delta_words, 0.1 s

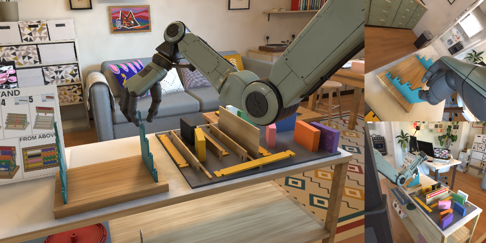R -127 288 802, -10 99 12, -84 -2 -55, 22, tips 19 35 148, 27 77 150, 5 76 150, -16 77 145. Base. Camera 469, -1 35 94, 100 4 0

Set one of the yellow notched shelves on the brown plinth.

R right 0 open 15t500489503i501514503m501508502r500494497 B500500500
